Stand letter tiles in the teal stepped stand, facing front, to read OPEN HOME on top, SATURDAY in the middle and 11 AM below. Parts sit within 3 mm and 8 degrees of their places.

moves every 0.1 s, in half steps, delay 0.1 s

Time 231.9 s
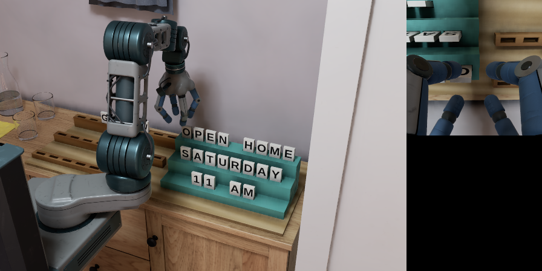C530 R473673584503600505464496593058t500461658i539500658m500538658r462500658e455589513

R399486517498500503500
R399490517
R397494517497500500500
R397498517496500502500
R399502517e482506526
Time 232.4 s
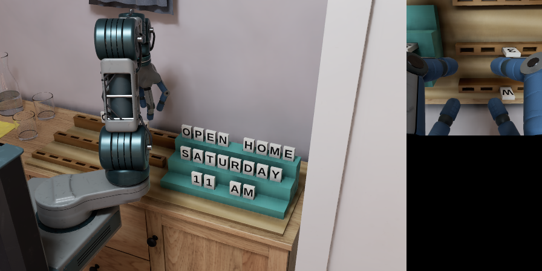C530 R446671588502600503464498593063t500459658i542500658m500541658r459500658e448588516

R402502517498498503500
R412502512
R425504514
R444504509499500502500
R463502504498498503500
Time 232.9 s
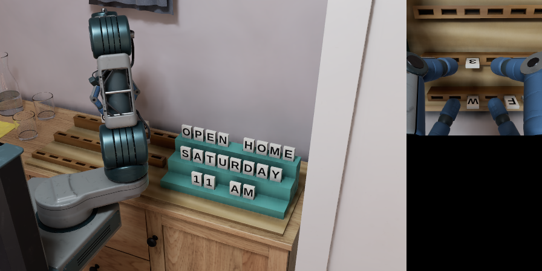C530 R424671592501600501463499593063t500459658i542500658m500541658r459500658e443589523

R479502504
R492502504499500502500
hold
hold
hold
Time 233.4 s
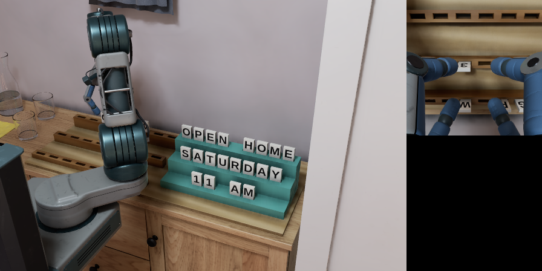C530 R422672592500600500463500593063t500459658i542500658m500541658r459500658e442590525

hold
hold
hold
hold
hold
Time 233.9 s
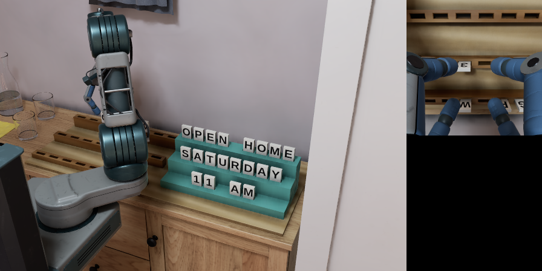C530 R422672592500600500463500593063t500459658i542500658m500541658r459500658e442590525

hold
hold
hold
hold
hold
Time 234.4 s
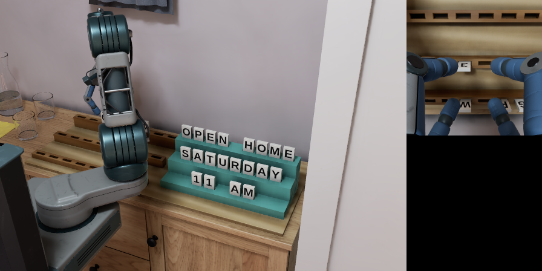C530 R422672592500600500463500593063t500459658i542500658m500541658r459500658e442590525

done
